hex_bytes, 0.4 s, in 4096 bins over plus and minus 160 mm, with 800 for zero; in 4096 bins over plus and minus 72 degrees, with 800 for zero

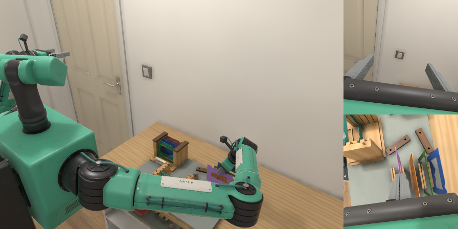R 210 843 924, -38 87 32, 63 -1 78, 0. L -545 382 1256, 58 7 81, 81 -5 -58, 110. Base. Camera 1009, -1 50 86, 100 1 0

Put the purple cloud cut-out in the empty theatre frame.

B146FB6BB80B7D67FDFF6800800800800800800000800800800
